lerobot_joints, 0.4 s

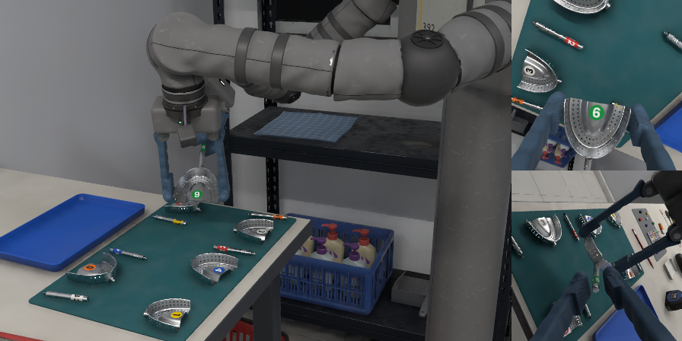R joints 32 32 -29 110 -134 73 78, 585 -57 971, 43 74 -51, 63 15 76, 16. L joints 76 11 -68 56 -138 116 64, 639 37 927, -11 -20 -97, 87 -50 0, 73. Camera 958 945 1323, -40 -84 -36, -90 44 -3
{"right_j1.pos": 31.7, "right_j2.pos": 31.7, "right_j3.pos": -29.2, "right_j4.pos": 109.9, "right_j5.pos": -133.9, "right_j6.pos": 72.6, "right_j7.pos": 78.5, "right_grip.pos": 13, "left_j1.pos": 75.9, "left_j2.pos": 10.6, "left_j3.pos": -68.1, "left_j4.pos": 55.6, "left_j5.pos": -138.4, "left_j6.pos": 116.4, "left_j7.pos": 63.6, "left_grip.pos": 59}

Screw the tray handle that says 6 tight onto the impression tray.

{"right_j1.pos": 39.0, "right_j2.pos": 40.3, "right_j3.pos": -41.8, "right_j4.pos": 109.8, "right_j5.pos": -124.7, "right_j6.pos": 59.3, "right_j7.pos": 21.1, "right_grip.pos": 13, "left_j1.pos": 75.9, "left_j2.pos": 10.7, "left_j3.pos": -68.0, "left_j4.pos": 55.6, "left_j5.pos": -138.3, "left_j6.pos": 116.4, "left_j7.pos": 63.5, "left_grip.pos": 51}
